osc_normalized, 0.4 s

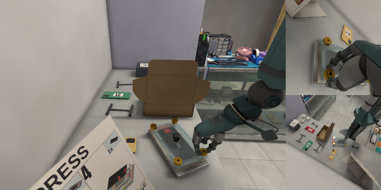R 387 241 53, 0 0 -100, 83 56 0, 7, tips 7 31 125, 23 62 126, 6 45 71. Base. Camera 291 636 452, 59 -64 -49, -73 -68 1

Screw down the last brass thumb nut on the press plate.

[0.000, 0.000, 0.000, 0.000, 0.000, 0.000, 1.00, 0.013, -0.040, 0.001, -0.019, 0.043, 0.010, 0.000, 0.000, 0.000, 0.000, 0.000, 0.000]
